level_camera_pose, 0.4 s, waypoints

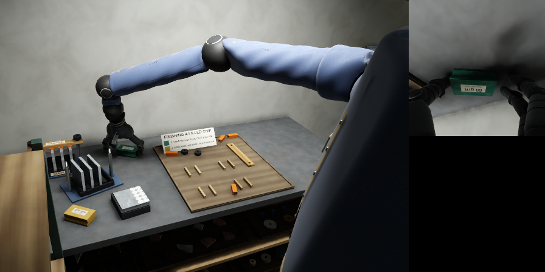R -304 779 1327, 6 92 40, -98 -1 18, 114, tips 0 -66 176, 15 79 176, -15 63 178. Camera 1654, 3 46 89, 100 -5 0
R424695582506592540402499518114t500500500i500500500m500500500

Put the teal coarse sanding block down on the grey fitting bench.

R424695582507592539402499518106i500483503
